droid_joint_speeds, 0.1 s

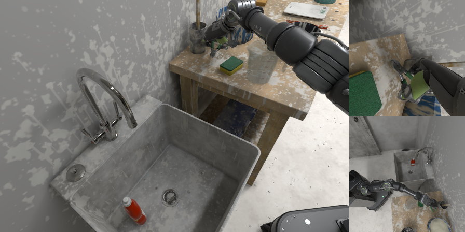R joints 124 32 -79 47 -124 50 127, 368 -710 340, -32 -31 -90, 82 -57 -9, 22, tips 19 25 99, 19 77 98, 6 50 62, -12 47 56, -25 45 51. Torso joints 470. Camera 565 20 798, 1 -65 -76, -99 9 -9

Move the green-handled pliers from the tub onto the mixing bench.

[-0.07, -0.03, 0.09, 0.14, 0.06, -0.14, -0.08, 0.92, 0.000, 0.000, 0.000, 0.000, 0.000, 0.000, 0.000, 0.000, 0.000, 0.000, 0.000, 0.000, 0.000, 0.000, 0.000, 0.000]
